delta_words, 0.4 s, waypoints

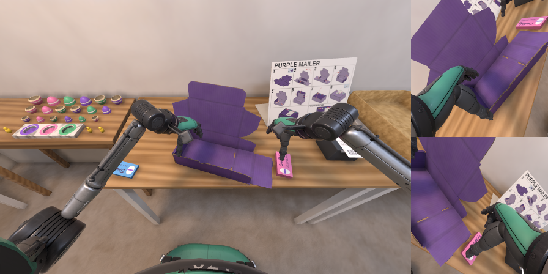R 240 408 330, 1 100 0, -11 0 99, 71, tips 15 -12 123, 15 104 124, 6 44 75, -10 40 67, -21 39 60. L -58 422 342, 0 100 0, -61 0 -79, 96, tips 15 11 123, 20 -103 125, 4 -106 125, -12 -106 122, -28 -104 102. Base. Head 3 43. Camera 550, 0 75 66, 100 0 0

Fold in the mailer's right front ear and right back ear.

R right 0 close 1t500500500i500502500m500500500r500500499l500500500 L right 10 down 30 near 24 tipnear 2 ccw 10 tipleft 2 close 18t500487501i501513501m500508500r500509500l501506503 B500500500
